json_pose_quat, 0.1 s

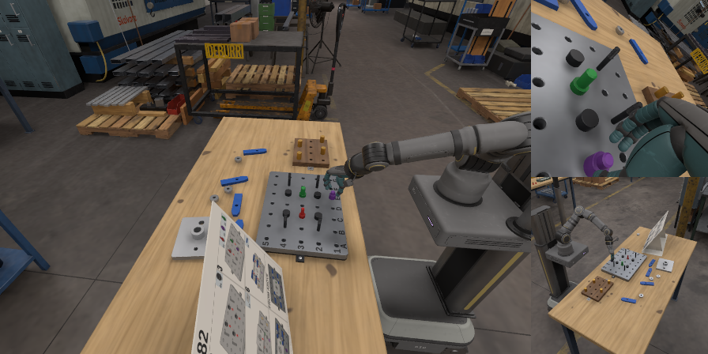R 505 78 61, 0 0 -100, 62 -78 1, 32, tips 13 17 104, 18 61 105, 4 61 105. Base. Camera 656 762 633, 9 -79 -61, -99 -10 -1
{"arm": {"position": [0.505, 0.078, 0.061], "rotation": [0.003, 0.944, 0.330, 0.001], "gripper": 0.032, "thumb": [0.013, 0.017, 0.104], "index": [0.018, 0.061, 0.105], "middle": [0.004, 0.061, 0.105]}, "base": [0.000, 0.000, 0.000]}

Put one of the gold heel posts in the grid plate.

{"arm": {"position": [0.506, 0.052, 0.099], "rotation": [0.003, 0.937, 0.350, 0.001], "gripper": 0.029, "thumb": [0.013, 0.020, 0.104], "index": [0.018, 0.059, 0.105], "middle": [0.004, 0.060, 0.105]}}
